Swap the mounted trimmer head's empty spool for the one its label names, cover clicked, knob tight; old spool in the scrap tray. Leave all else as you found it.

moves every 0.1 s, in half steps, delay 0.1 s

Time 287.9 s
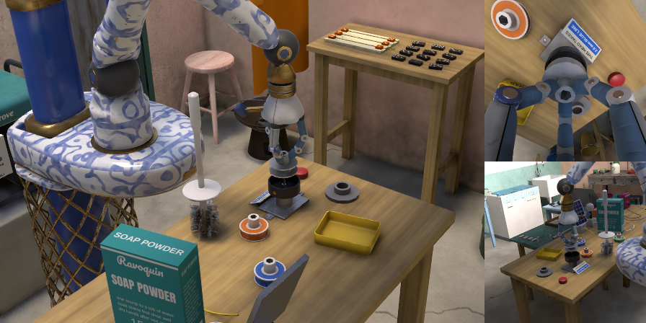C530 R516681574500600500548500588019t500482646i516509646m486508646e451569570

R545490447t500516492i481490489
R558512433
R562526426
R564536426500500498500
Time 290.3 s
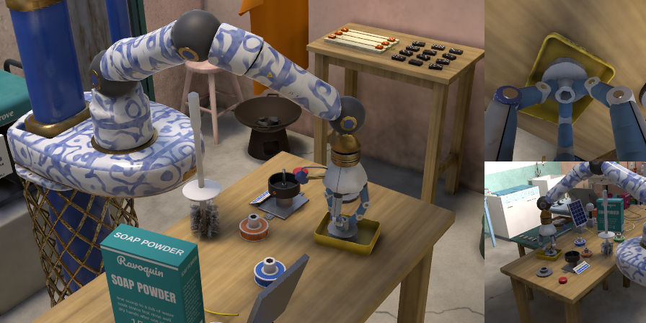C530 R546707542500600500547500588019t500482646i516509646m486508647e475603550

Rt500514493i483490490m518488488
Rt500515492i481489489m520487487
Rt500512494i486492492m515490491
Rt500504499i495497498m505497498
R498502498t500499500i501500500m499500500
Rt500499500i501501500m499501500
R500500500t500498500i501501500m499501500
R500500500t500498500i502501500m498501500
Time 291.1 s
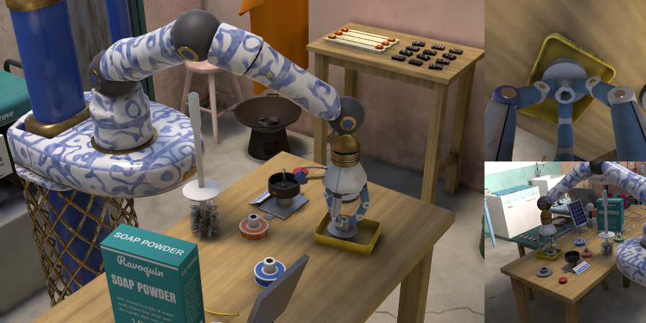C530 R546707542500600500547500588022t500481646i517510646m485509647e475603549

Rt500494500i505503500m494503500
Rt500494500i506503500m493504500
Ri504502501
R500494500
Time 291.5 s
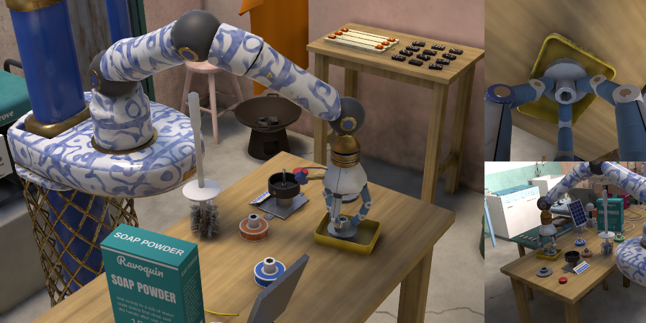C530 R546707542500600500547500588034t500475646i522513646m479512647e475603549

R500476500t500493501i506503501m494504500
R498454498t500490501i508505500m491505500
R487446491
R471450482
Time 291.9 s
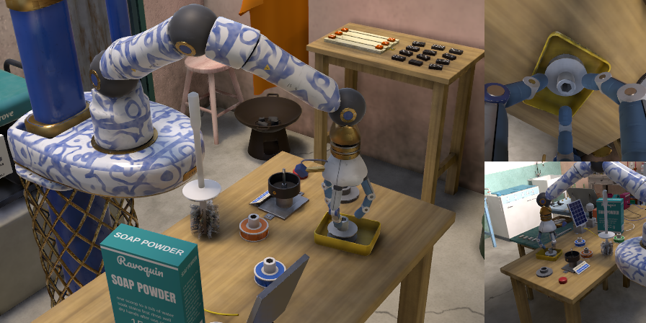C530 R545701542500600500547500588050t500466647i528516647m472517647e474600550

R450462463i502501500
R431474448
R418484441
R416492439
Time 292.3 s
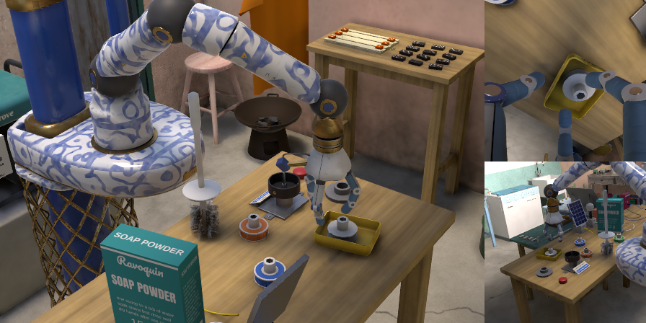C530 R534694533500600500548500588056t500464647i531518647m469518647e464593548

R416498439
R416502439
R416506439
R423512442e447498477
